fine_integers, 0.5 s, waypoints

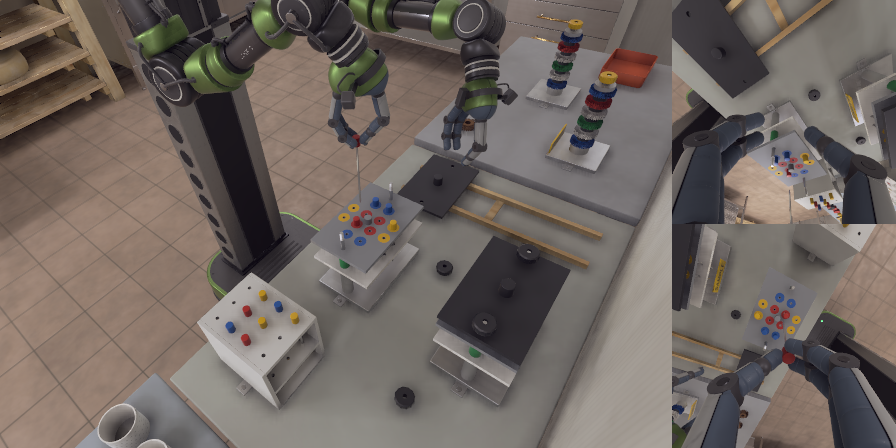R 568 -113 371, -3 -2 -100, -85 -53 4, 2, tips 0 -9 145, 12 9 146, -12 11 146. L 666 86 254, -9 -20 -98, 81 -58 4, 43, tips 0 31 145, 12 -29 147, -12 -29 146. Base. Camera 952 -577 800, -49 48 -73, 77 64 -9
56755,-11261,37097,27170,-15091,-330,194,0,-892,14484,1152,926,14588,-1151,1099,14613,66648,8573,25392,26685,13582,-2577,4320,0,3105,14513,1152,-2940,14653,-1151,-2909,14610,0,0,0

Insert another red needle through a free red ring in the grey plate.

56321,-8960,32379,27025,-15396,-351,0,0,-143,14151,1151,480,14405,-1151,385,14328,66667,8443,25391,26684,13582,-2571,4256,0,3124,14514,1151,-2880,14661,-1151,-2858,14618,69,-28,-1
